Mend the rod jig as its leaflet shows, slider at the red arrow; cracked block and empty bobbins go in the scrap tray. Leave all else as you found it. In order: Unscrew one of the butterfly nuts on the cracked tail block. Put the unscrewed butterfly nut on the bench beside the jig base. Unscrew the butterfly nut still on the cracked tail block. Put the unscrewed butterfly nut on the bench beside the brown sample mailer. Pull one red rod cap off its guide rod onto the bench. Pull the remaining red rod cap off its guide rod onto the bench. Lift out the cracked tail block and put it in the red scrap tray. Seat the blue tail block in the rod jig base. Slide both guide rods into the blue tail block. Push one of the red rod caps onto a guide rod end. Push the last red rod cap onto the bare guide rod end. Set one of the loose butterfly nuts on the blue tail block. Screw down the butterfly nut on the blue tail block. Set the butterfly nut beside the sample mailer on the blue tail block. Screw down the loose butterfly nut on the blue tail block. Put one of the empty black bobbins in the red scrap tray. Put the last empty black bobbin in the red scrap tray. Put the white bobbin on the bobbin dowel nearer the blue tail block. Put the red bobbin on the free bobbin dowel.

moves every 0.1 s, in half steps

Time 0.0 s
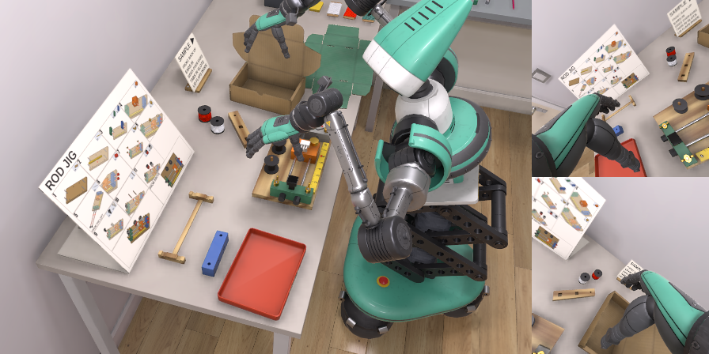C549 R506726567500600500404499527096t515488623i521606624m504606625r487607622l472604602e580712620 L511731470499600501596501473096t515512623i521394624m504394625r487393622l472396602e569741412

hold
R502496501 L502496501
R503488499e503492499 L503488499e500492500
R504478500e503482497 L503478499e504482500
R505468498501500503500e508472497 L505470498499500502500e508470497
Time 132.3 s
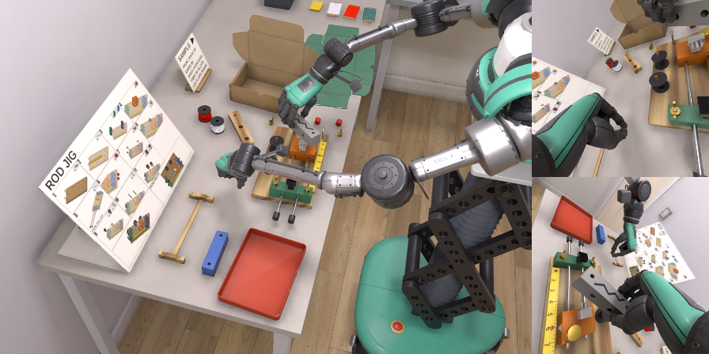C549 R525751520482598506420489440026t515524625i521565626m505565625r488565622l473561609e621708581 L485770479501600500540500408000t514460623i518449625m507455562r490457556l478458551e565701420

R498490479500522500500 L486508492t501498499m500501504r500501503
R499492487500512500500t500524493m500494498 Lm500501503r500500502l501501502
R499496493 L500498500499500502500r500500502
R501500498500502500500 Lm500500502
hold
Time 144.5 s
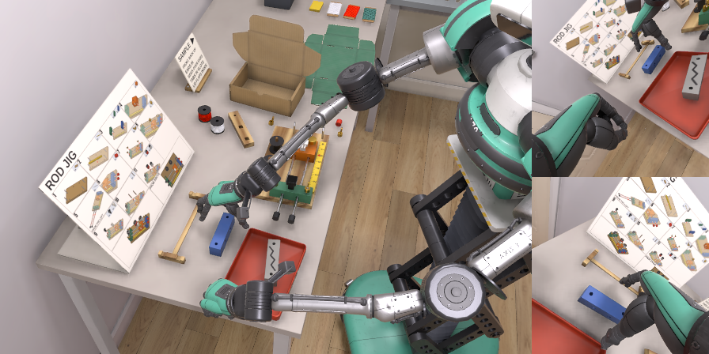C549 R477774450500600500404500528096t515487623i524604625m507606625r490540566l478539559e562705500 L483763381500600500574500433000t514461623i518450625m507456568r490458560l478460555e581699356

Rt500507501i500494500m500493500
R501498498t500512501i500489500m500487500
R502498501t501515501m500487500
Ri500490499m500487500
Ri500488500m500488500
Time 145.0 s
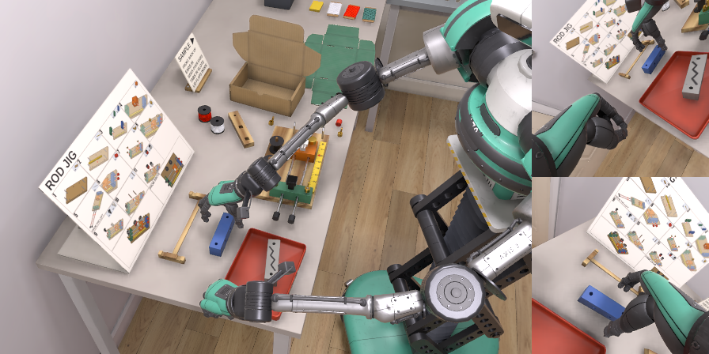C549 R477774450500600500404500528072t515504626i524591625m506590625r490540566l478539559e562705500 L483763381500600500574500433000t514461624i518450625m507456568r490458560l478460555e581699356

Rt500503498i500488500m500488500
Rt499508500i500494500m500495500
Rt499511500i500496500m500495500
Rt500504500m500498500
Rt501511499i500493499m500493499r500500498l501501498 Lt501498499
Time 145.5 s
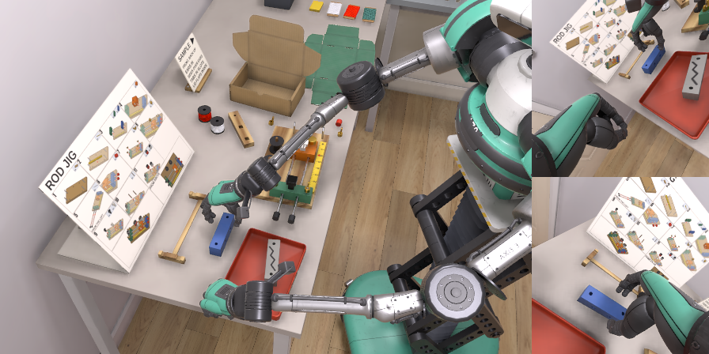C549 R477774450500600500404500528051t515513624i524578625m506579625r490540566l478539559e562705500 L483763381500600500574500433000t514461624i518450625m507456568r490458560l478460555e581699356

Rt500501500i500499500m500499500r501500500l501500500
R497504497t500504500i500498500m500498500
R493514490t500499501i500502501m500502501r500500501l500500501
R490526487500498500500
R493536490t500499500
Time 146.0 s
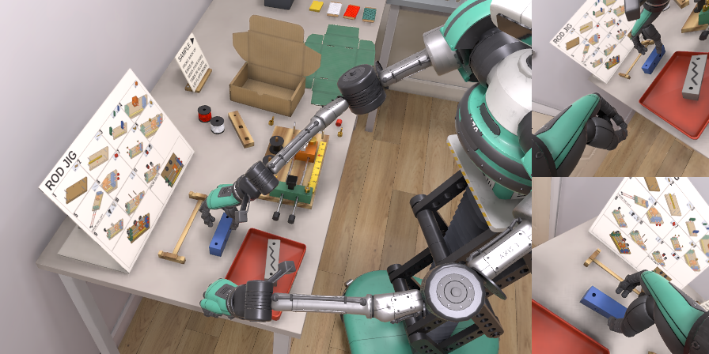C549 R475777449500600500404500528046t515516625i524577626m506577625r490540566l479539559e562705496 L483763381500600500574500433000t514461623i518450625m507456568r490458560l478460555e581699356

R497536497i500501500
R500530500
R502520501
hold
hold
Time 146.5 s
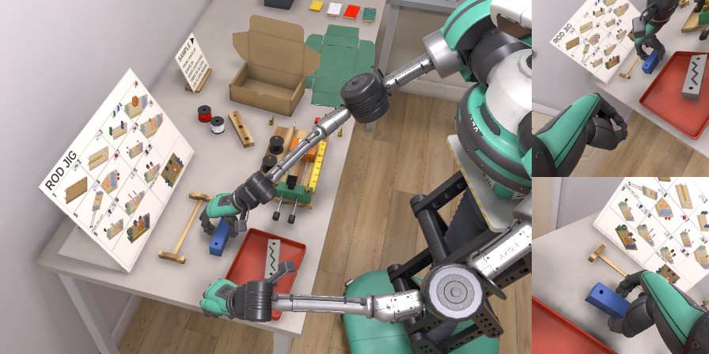C549 R475784448500600500404500527047t515516624i524578626m506577626r490540566l479539559e563706490 L483763381500600500574500433000t514461623i518450625m507456568r490458560l478460555e581699356

hold
Rt500502500i500497500m500497500
Rt500508500i500492500m500492500
Rt500512500i500487500m500487500
Rt500512500i500487500m500487500
Rt500510500i500493500m500494500
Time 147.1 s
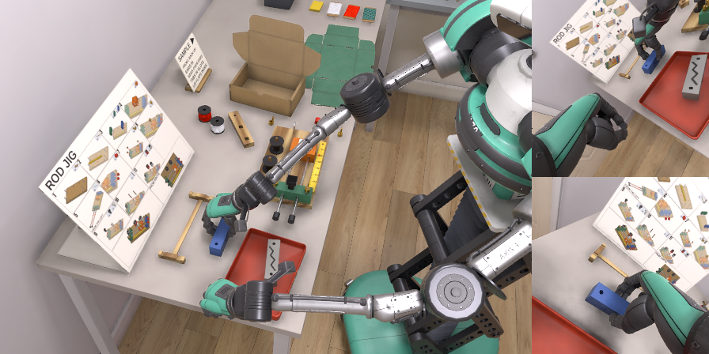C549 R475784448500600500404500527028t515524625i524567626m507567626r490540566l479539559e563706490 L483763381500600500574500433000t514461623i518450625m507456568r490458560l478460555e581699356

Rt500504499i500498499m500498499
Rt501513496i499495498m499495497r500500498l500500498
Rt502520493i498490496m499491495r500500497
Rt502522493m499490495r500500497l501500497
R500494500t502523494i499488497m500488496r500500497
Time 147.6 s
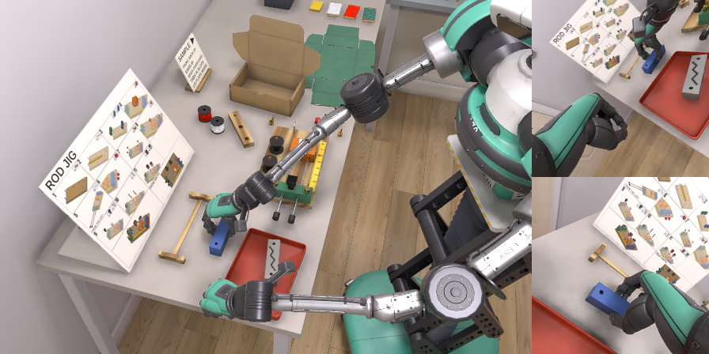C549 R475784448500600500404500527026t515525624i523566625m506566625r490540564l479539558e563706490 L483763381500600500574500433000t514461623i518450625m507456568r490458560l478460555e581699356

R500490500t502522494r500500497l501501498
R500482500r500500497l500500498
R500476500r500500497l500500498
R500472500
R500472500r500501497l500501498
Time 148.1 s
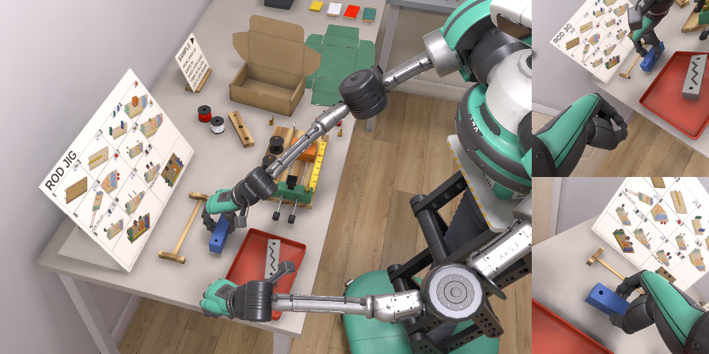C549 R475779448500600500404500527026t515525624i524566626m507566626r490540559l479540554e563706494 L483763381500600500574500433000t514461623i518450625m507456568r490458560l478460555e581699356

R499476502
R500482500
Rr500501499l500501498
hold
R502498501 Lt501497499
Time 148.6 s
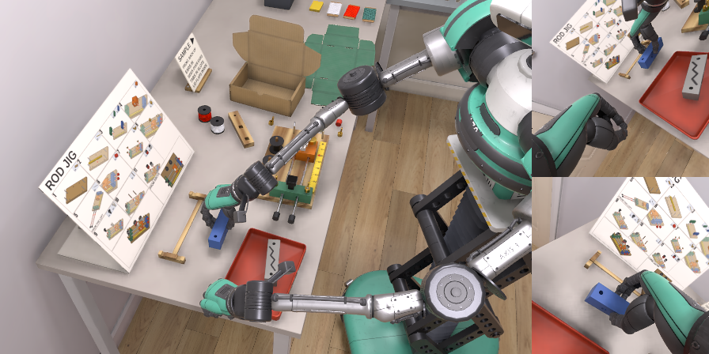C549 R475775448500600500404500527026t515525624i524566626m507566626r490541557l478541551e562705496 L483763381500600500574500433000t514461623i518450625m507456568r490458560l478460555e581699356

Rr499501499
hold
hold
R504494502498492499500
R510486502498484499500
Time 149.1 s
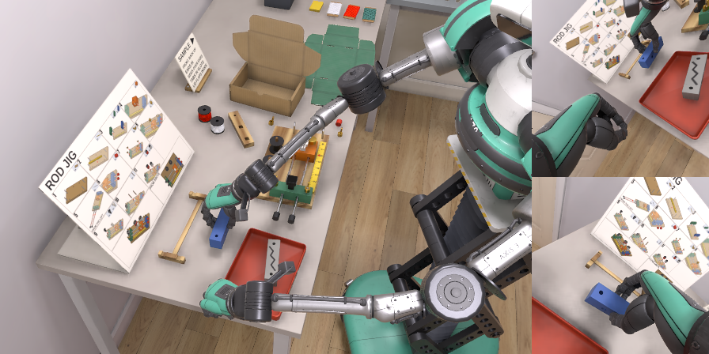C549 R475775448500600500403500525026t515525624i524566626m507566626r490542556l478541551e562705498 L483763381500600500574500433000t514461623i518450625m507456568r490458560l478460555e581699356

R517478505500476500500
R523472508500468500500e500494565
R524468510500464500500
R524466510500462500500
R525468509498462499500
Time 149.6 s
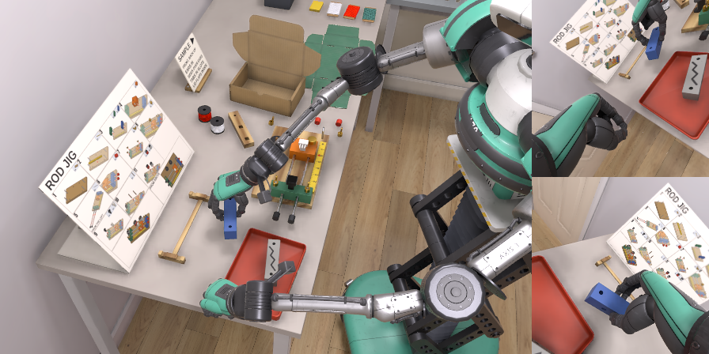C549 R481767451500600500400500496026t515525624i524566626m507566626r490542556l478541551e563704514 L483763381500600500574500433000t514461623i518450625m507456568r490458560l478460555e581699356

R525468509498462499500
R525466509501462498500
R525466509501460498500
R525466509498460499500
R525466509498462499500 Lt501498499
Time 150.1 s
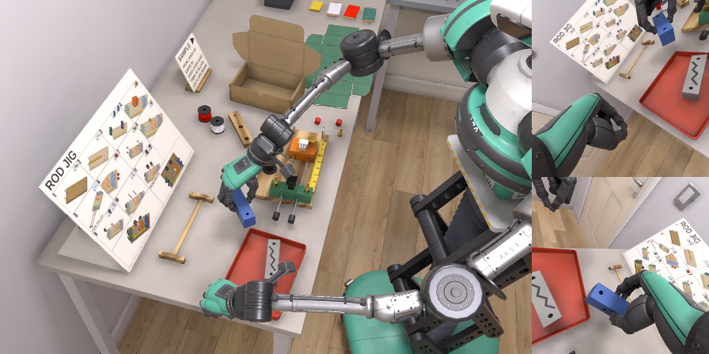C549 R489758453500600500410500457026t515525624i524566626m507566626r490542556l478541551e565700527 L483763381500600500574500433000t514461623i518450625m507456568r490458560l478460555e581699356

R525466509498464499500e504474537
R523468508498466499500
R517476505501472498500
R512484503501480498500
R507492503500490500500
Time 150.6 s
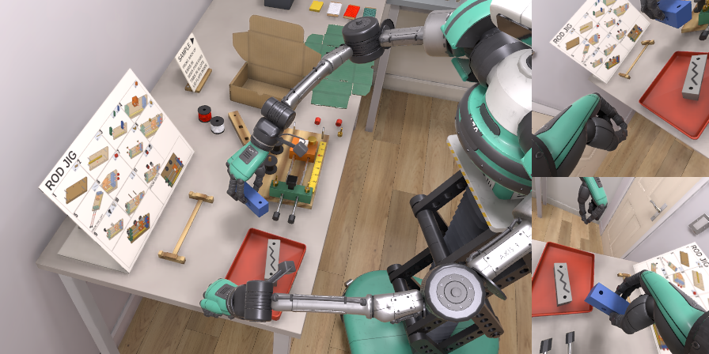C549 R493752455500600501423500436026t515525624i524566626m507566626r490542556l478541551e566695534 L483763381500600500574500433000t514461623i518450625m507456568r490458560l478460555e581699356

hold
Rt503522493i498488496r500501499
R500498500
hold
B499495493
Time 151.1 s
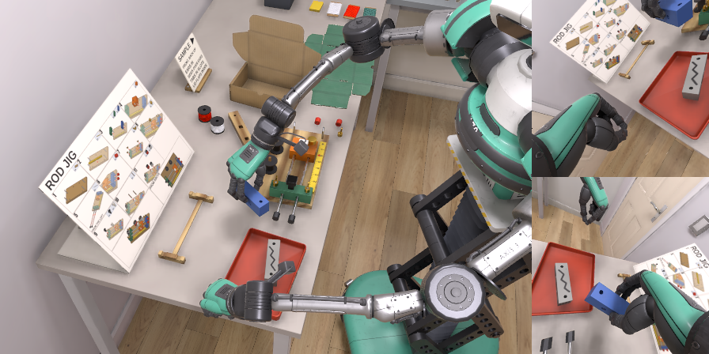C549 R494751455500600500424500436026t516525624i524566626m507566626r490543556l478541551e567695535 L483763381500600500574500433000t514461623i518450625m507456568r490458560l478460555e581699356

B497486481
B493475466
R501500512498500499500 Lt501497500 B490465454
B489458444
B488455439
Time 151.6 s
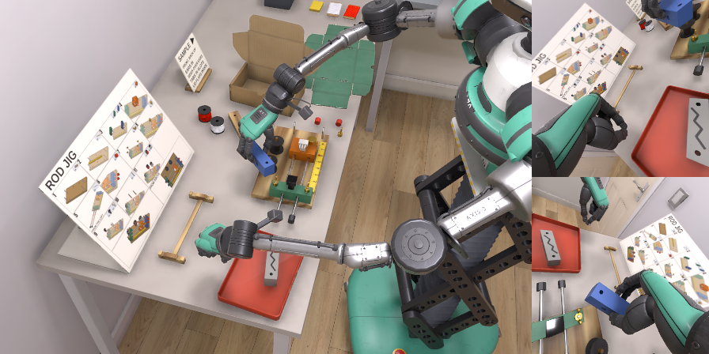C549 R500752495500600500414500449026t516525624i524566626m507566626r490543556l478541551e582695558 L478763424500600500562500422000t514461624i518450625m507456568r490458560l478460555e572699379

R501498503 B487455439
B488458443
B490463450
B492471460
B495481473
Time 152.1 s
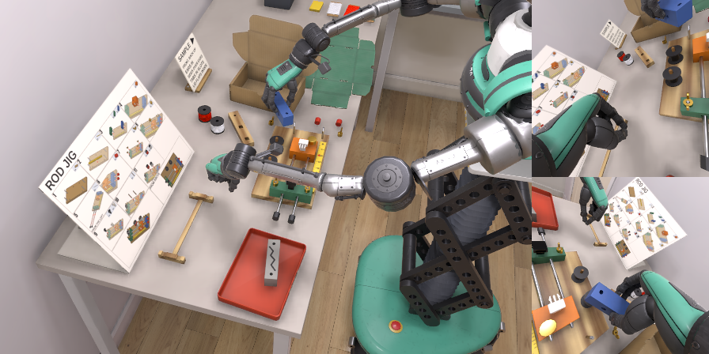C549 R516752540500600500406500465026t516525624i524566625m507566626r490543556l478541551e610695588 L481763474500600499547499411000t514461624i518450625m507456568r490458560l478460555e564699415

B498491487
hold
hold
hold
hold
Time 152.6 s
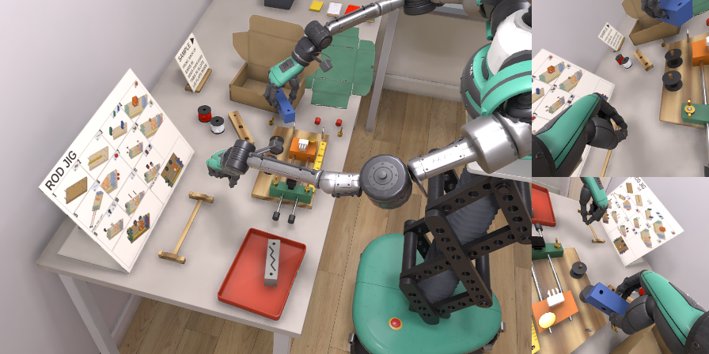C549 R516752541500600501406500466026t516525624i524566625m507566626r490543556l478541551e613695591 L481764476500600500546500411000t514461624i518450625m507456568r490458560l478460555e564699419

hold
hold
Lt501498499
hold
hold
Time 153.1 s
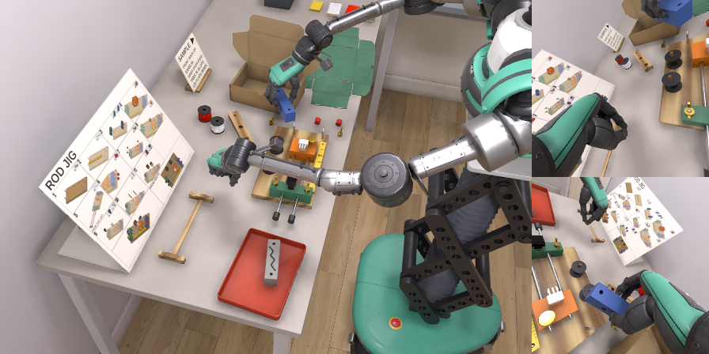C549 R517752542500600500406500467026t516525624i524566625m507566626r490543556l478541551e613695591 L481763477500600500545500411000t514461623i518450625m507456568r490458560l478460555e564699419

R506502501500492500500 L510500493501494498500
R513506501500484500500 L519502487503486497500t501501500i500498501m500500501r500501501l500501501
R520510500500474500500 L531506479506478496500t501509501i499489502m500500504r500500502l500500502
R525512498500468500500 L540508474507472494500t501514501i499482501m500500505r500499504l500500503
R529514499500464500500 L544510469509468495500i498484500m500500505r500499503
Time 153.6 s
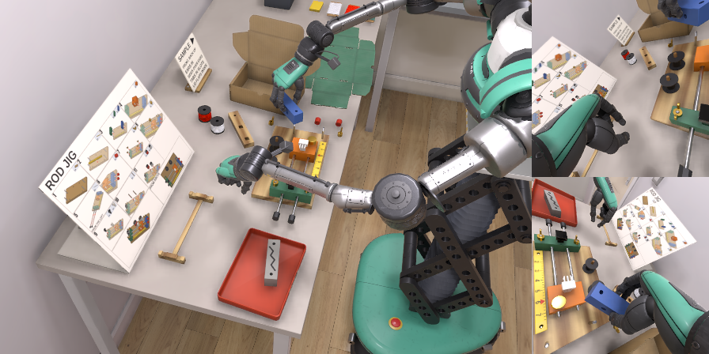C549 R521754542500600501415500448026t516525624i524566625m507566626r490543556l478541551e615695592 L488765472503600504561502421010t515471624i517437626m507456573r490458563l478460557e569702407

R528514501500462500500 L545510467510466493500r500500502
R528514501498462499500 L547510468508466492500r500501501l500500501
R528514501498462499500 L547508468508466492500
R528514501500460500500 L547510468510466493500i499501499r500501501
R529514499500460500500 L545510467510466493500r500501501l501501501
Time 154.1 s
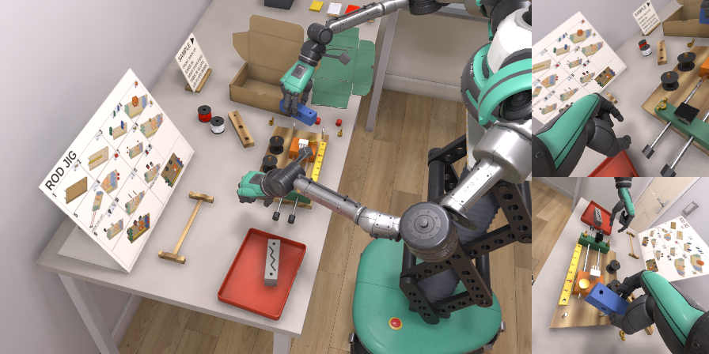C549 R529758542499600501439500421026t516525624i524566625m507566626r490543556l478541551e618697594 L501768463506599514583503444017t515475624i515432625m507456575r490459565l478460558e579703389

R529514499500462500500 L547510468510468491500t500499500r500501501
R527514499500462500500 L547510468508468491500
R526514500500462500500 L544510469508468492500e534488462
R524512500500466500500 L541508472507470494500e532488466
R520510500500474500500 L531506479506476496500e524492476
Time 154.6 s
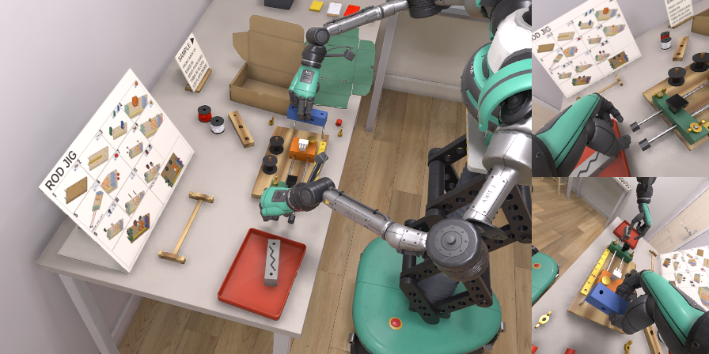C549 R535762542499600501469500405026t516525624i524566625m507566626r490543556l478541551e618699592 L512770455506597523596501470015t515474624i515432625m507456575r490460566l479461559e589700378

R513508499500482500500 L522504485504484495500
R506504501500490500500 L510502493
L503500499501498498500
hold
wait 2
Rt501522494
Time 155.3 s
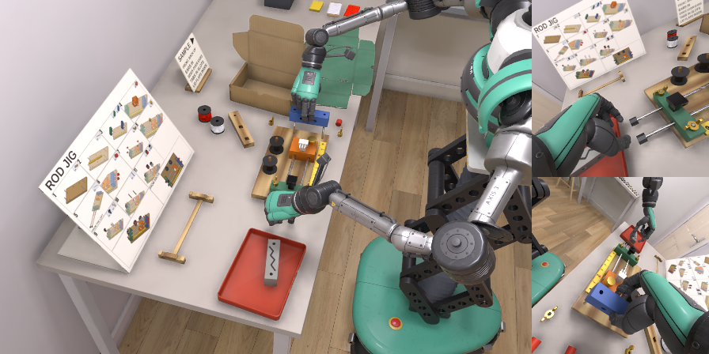C549 R537763542499600500475500403026t516525624i524566625m507566626r490543556l478541551e618699592 L514771454507597525597500476015t515474624i515432625m507456575r490460566l479461559e592700376

R502504501500498500500
R504514500500496500500
R504516500
R501508498499498502500
Rt502523493i498489497
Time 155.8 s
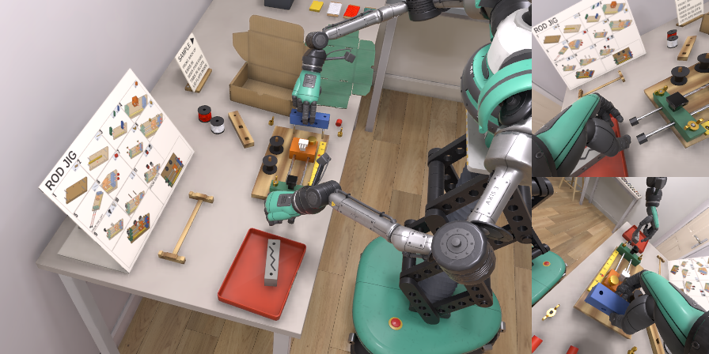C549 R537766542498600500477500403026t515524624i524565625m507566626r490543556l478541551e618700591 L514771454507597525597500475015t515474624i515432625m507456575r490460566l479461559e592700376

hold
hold
R502502501502502501500
R503506499502504501500
R501510498502504501500e501496503
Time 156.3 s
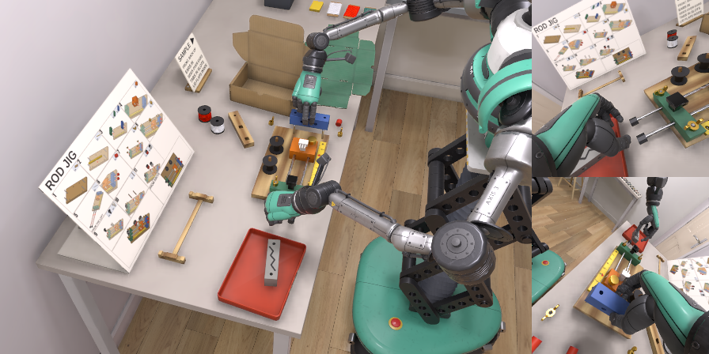C549 R537766542498600501476500403026t515525624i524566626m507566626r490543556l478541551e618701592 L514771454507597525597500475015t515474624i515432625m507456575r490460566l479461559e592700376

R501510498
R500510500
R502512501
R500512500
R500510500
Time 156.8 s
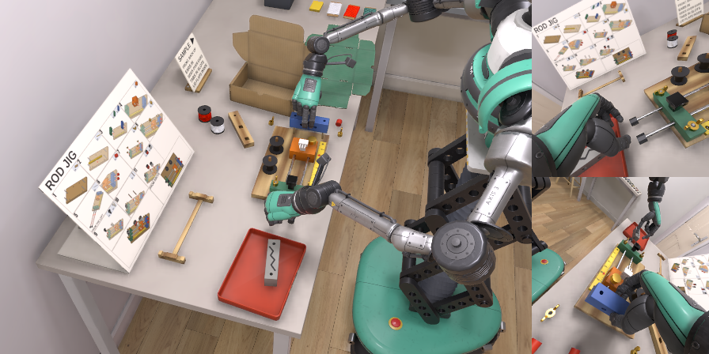C549 R537769541497600501475501403026t515525624i524566626m507566626r490543556l478541551e618701591 L514771454507597525597500475015t515474624i515432625m507456575r490460566l479461559e592700376

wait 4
Rt502519495i499490497m499491496
Rt501508498i499496499m500496498
Rt500499500i500501500m500501500
Rt500499500i500501500
Rt500499500i500502500m500502500
Rt500498500i500502500m500502500
Rt500496500i500505500m500505500r500500501
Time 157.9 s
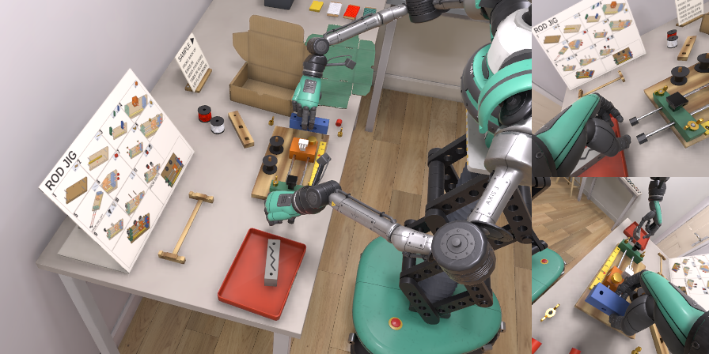C549 R537770541497600501475501403032t515522624i524569626m507569626r490543556l478541551e618701591 L514771454507597525597500475015t515474624i515432625m507456575r490460566l479461559e592700376

Rt500491500i500510500m500510500r500499502l500499501
Rt500489500i500512500m500513500r500498506l500498505
Rt500493500r500499504l500499504
Rr500497504l501499506
Rr500498504
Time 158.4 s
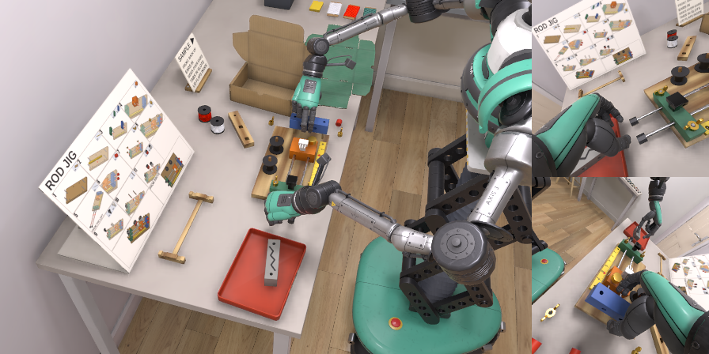C549 R537770541497600501475501403056t515511624i524581626m507582626r490540562l478539557e618701591 L514771454507597525597500475015t515474624i515432625m507456575r490460566l479461559e592700376

Rl501499504
R500484500m500499500l500500502
R500466500500502500500r500501501
R500464500500512500500r500501501
R500476500500526500500r500501501
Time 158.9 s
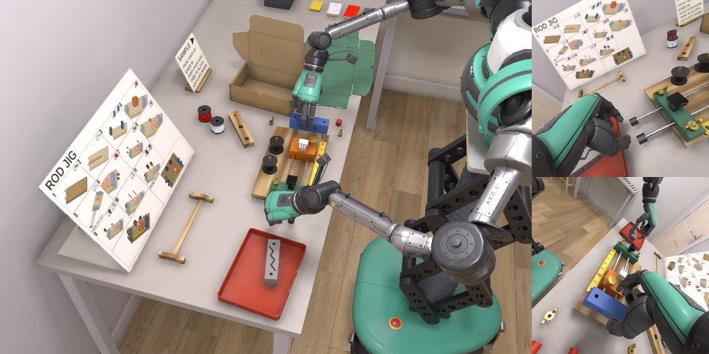C549 R537765541498600502471501404055t515511624i524581626m507582626r490540565l478539559e619699593 L514771454507597525597500475015t515474624i515432625m507456575r490460566l479461559e592700376

R500490500500534500500
R500498500500536500500r500500501
R500500500500536500500
R499500502500538500500
R500500500498538499500
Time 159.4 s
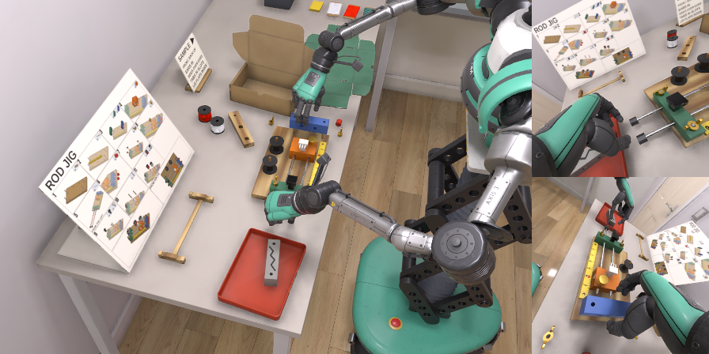C549 R537764542499600502438501421055t515511624i524581626m507582626r490540566l478539560e624698597 L514771454507597525597500475015t515474624i515432625m507456575r490460566l479461559e592700376

R502500501498536499500e513490510
R502500501500536500500
R499498502500538500500
R501500498500538500500
R501500498500538500500
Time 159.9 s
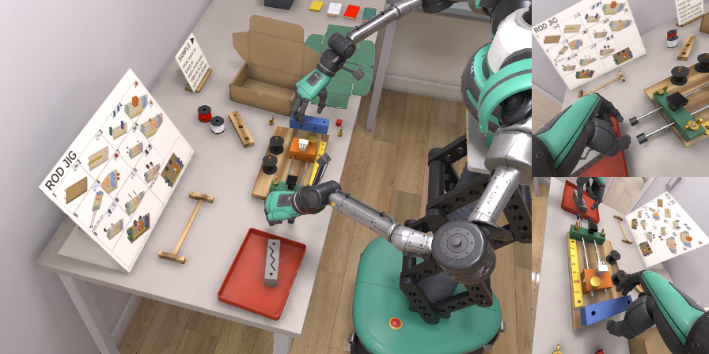C549 R537764542499600502415500447055t515511624i524581626m507582626r490540566l478539560e627697598 L514771454507597525597500475015t515474624i515432625m507456575r490460566l479461559e592700376

R500500500500536500500
R499498502500536500500
R500498500500538500500
R500500500499538502500
R500500500500538500500
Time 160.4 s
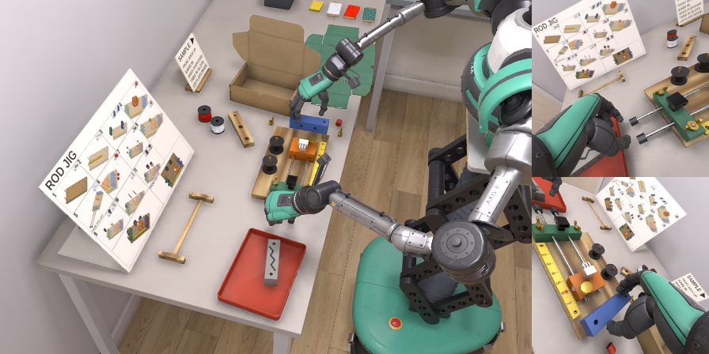C549 R537764542500600501402500479055t515511624i524581626m507582626r490540566l478539560e629701597 L514771454507597525597500475015t515474624i515432625m507456575r490460566l479461559e592700376

R500500500500536500500
R498498499500536500500
R501500498500538500500
R500498500500536500500e489512486
R500500500500534500500
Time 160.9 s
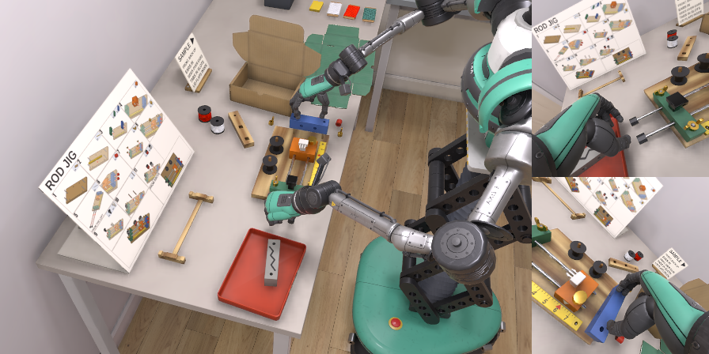C549 R537764542500600500401500513055t515511624i524581626m507582626r490540566l478539560e628705594 L514771454507597525597500475015t515474624i515432625m507456575r490460566l479461559e592700376

R500500500500528500500
R500500500500520500500
R500500500
hold
hold
hold
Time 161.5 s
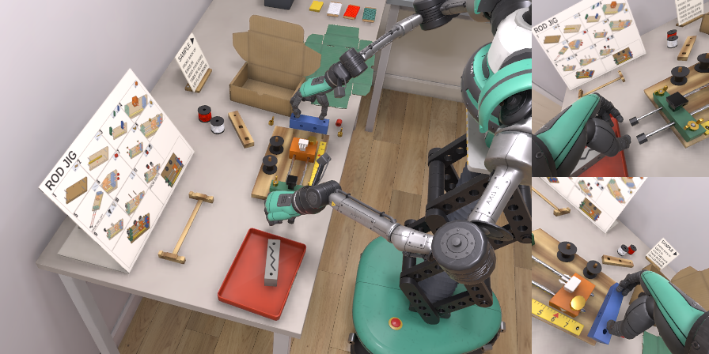C549 R537764542500600500403500525055t515511624i524581626m507582626r490540566l478539560e626707592 L514771454507597525597500475015t515474624i515432625m507456575r490460566l479461559e592700376

R500506500
R500512500
R501516498
R501516498
R503518499m500501500
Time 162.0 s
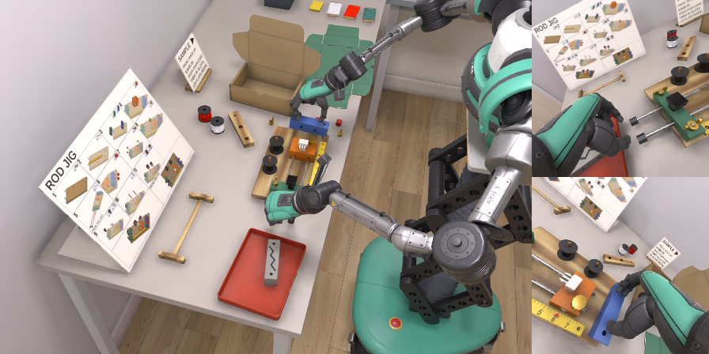C549 R537766542499600500403499525054t515511624i524580626m506579625r490540566l478539560e626708591 L514771454507597525597500475015t515474624i515432625m507456575r490460566l479461559e592700376

R502524501i500502500m500503500
R502528501
R501530503i500503500m500504501
R501530503m500504501
R499524502i500501500m500502501
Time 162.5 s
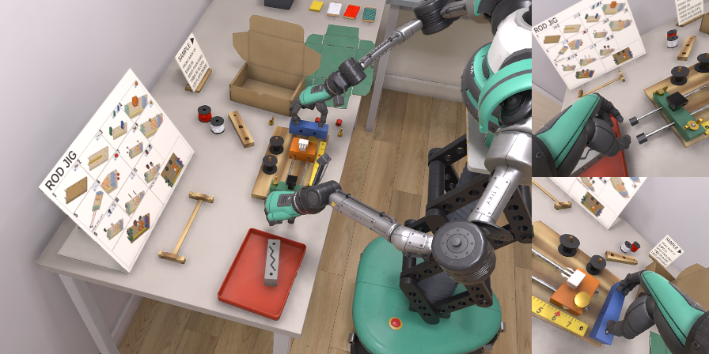C549 R537771542499600500403499525056t515511624i523582625m506582625r490540566l478539560e627710590 L514771454507597525597500475015t515474624i515432625m507456575r490460566l479461559e592700376

R502520501m500500501
R503520499i500499500
R502518501
R502518501
R503516499m501501500
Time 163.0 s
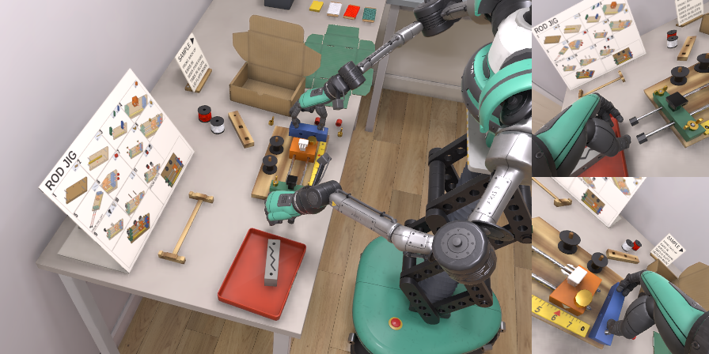C549 R537774542499600500403499525054t515512624i523581625m506581625r490540566l478539560e627711589 L514771454506597525597500475015t515474624i515432625m507456575r490460566l479461559e592700376

hold
hold
Rt500498500 L497514501
R503516499501500498500 L498528499
Ri500501500 L500536500
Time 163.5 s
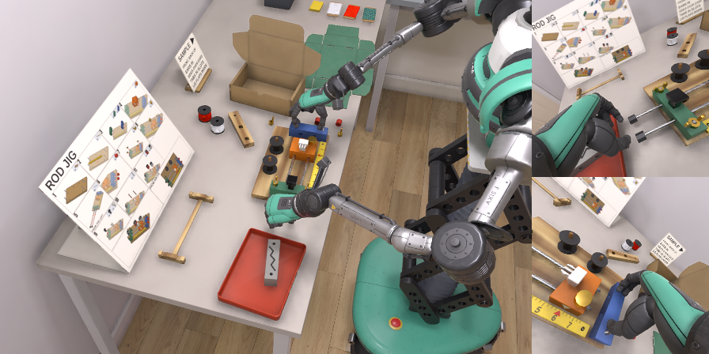C549 R537774542499600500403499526054t515512624i524581625m506581625r490540566l478539560e627711589 L514775454507597525597500475015t515474624i515432625m507456575r490460566l479461559e592701377

L498538499
Rm501502500 L497532501
Rt500498501m501502501 L497524501
L498514499
Rt501497501m502503501
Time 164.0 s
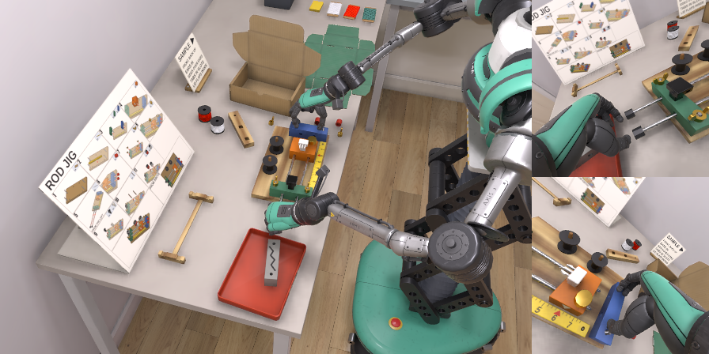C549 R537774542499600500403499526054t515513625i524582625m506581625r490540566l478539560e627711589 L514781454507597525597500475015t515474624i515432625m507456575r490460566l479461559e592704379

hold
hold
Rt500496500
L497500501
Rm501504501 L495500502
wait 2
Rt500496500i501501501
hold
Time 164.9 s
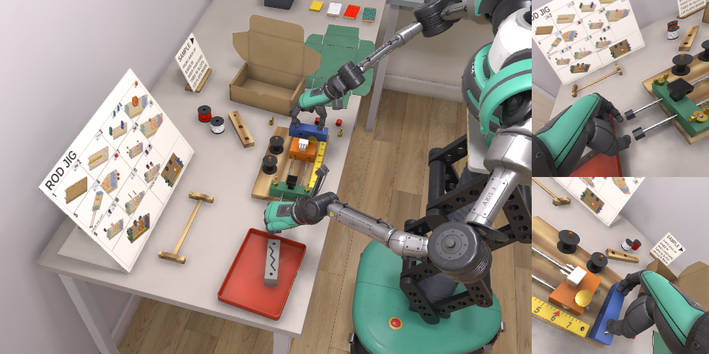C549 R537774542499600500403499526054t515512625i524582626m507581625r490540566l478539560e627711589 L514781454506597525597500475015t515474624i515432625m507456575r490460566l479461559e591704380

Rm501505501 L499500502
L501500512
Ri500501500 L505502524
Rt499495500m500505501 L504502530
L504500530
